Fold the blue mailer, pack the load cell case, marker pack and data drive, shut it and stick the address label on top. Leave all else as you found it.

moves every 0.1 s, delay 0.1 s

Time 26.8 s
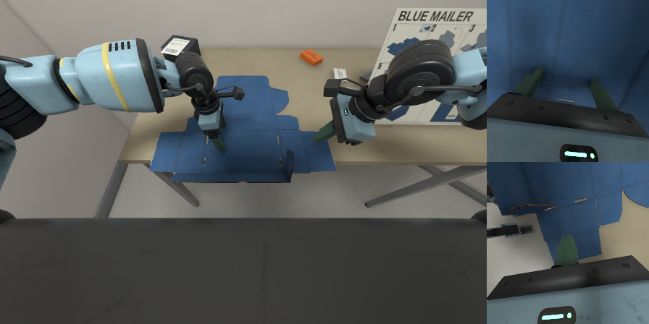C563 R549591311467593512503488599000e628522260 L482610326517599499499499400090e406542290 E500562

R511494534506495513500 L500492470
R509497530510495512500 L499500467
R508498529511494512500 L499505473
R508500528512494512500e504514496 L500511483
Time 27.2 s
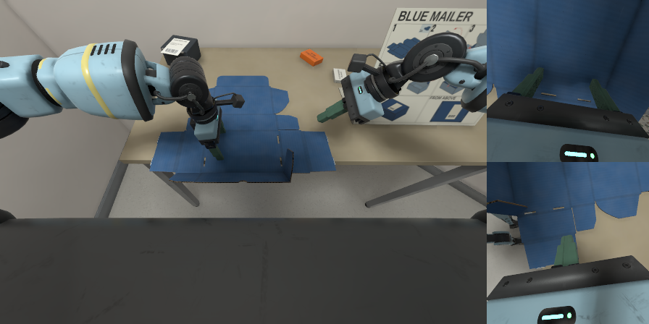C562 R555588327446582518498477597000e631531258 L481608313517598500499500400090e401540288 E500562

R508500527512494511500e503513497 L500516494
R505499518508496507500 L500511499504500499500
R502500507503499503500 L500506500509500499500
L500505500512500500500
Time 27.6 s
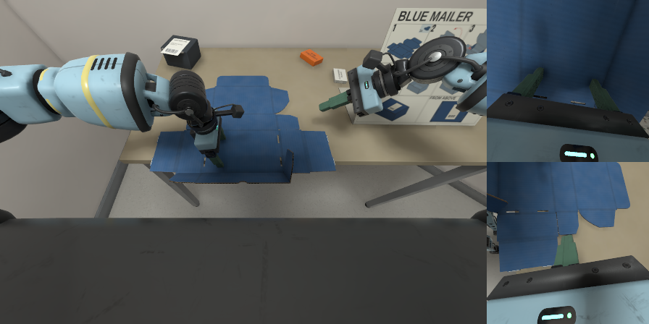C562 R557588335437573524496466594000e632535257 L481610312518598504499504400090e400541288 E500562

L500505500513500500500
L500505500513500500500e498496499
R500501501 L500505501514500500500e498498499
L500505501514500500500
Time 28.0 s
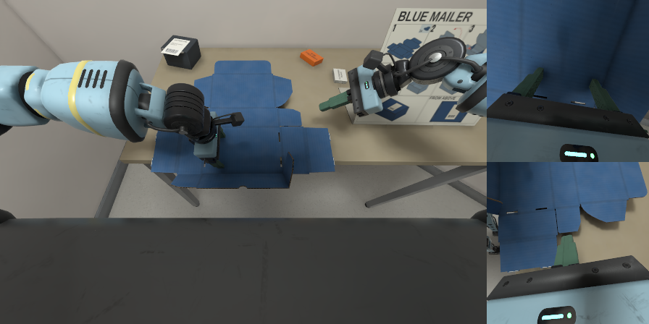C562 R557588335436573524496465594000e632535257 L481609312518596522499523403090e398539287 E500562

L500505501513500500500
L500504501513500500500
L500504502513500500500
L500505502510500499500
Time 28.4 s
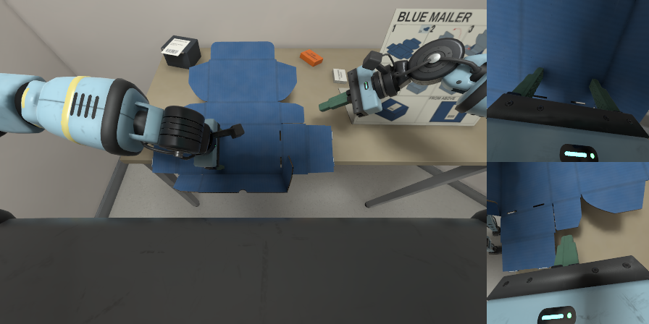C562 R557588335436573524496466594000e632535257 L481608311517589543499543410090e398540287 E500562

hold
L500507503501500500500
hold
hold
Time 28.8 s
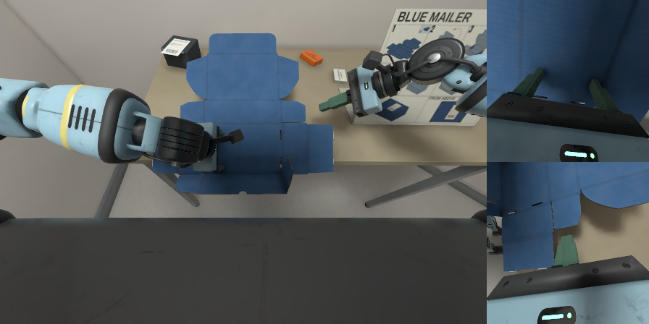C562 R557588335436573524496466594000e632535257 L481608311518587545499546411089e397541287 E500562

hold
hold
R500501502
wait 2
R498512506
R496523510
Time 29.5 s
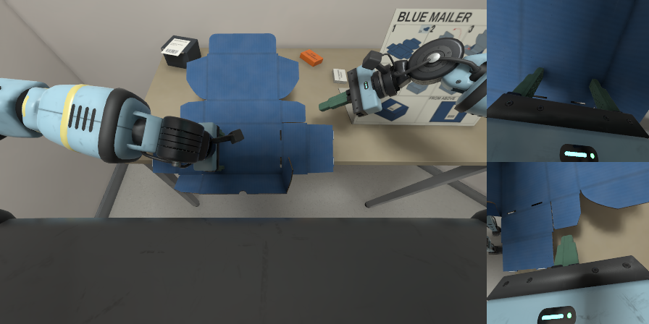C562 R557589336436573524496465594000e631536259 L481608311518587545499546411089e397541287 E500562

R495528512
R494526512
R491521510
R488515507
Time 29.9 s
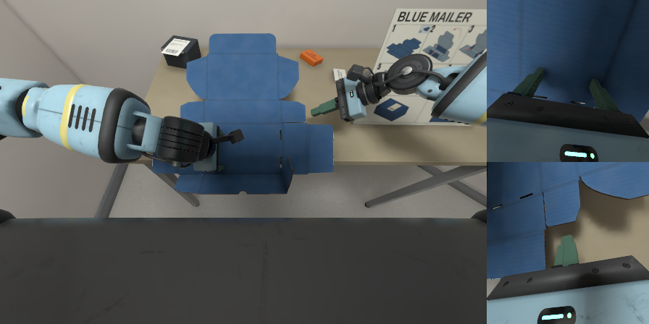C562 R555599340436573524496466594000e628540263 L481608311518587545499546411089e397541287 E500562

R483508505
R481501501499500500500
R487487494497502500500e499486501
R496475489495506501500
